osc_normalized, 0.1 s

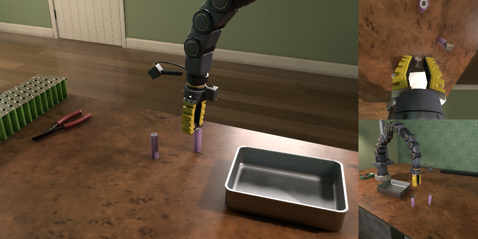R 502 -138 121, 8 -2 -100, -6 -100 1, 22. Camera 237 513 486, 37 -81 -45, -91 -42 0

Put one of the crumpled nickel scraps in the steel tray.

[-0.139, 0.009, 0.001, 0.000, 0.014, 0.002, 0.61]
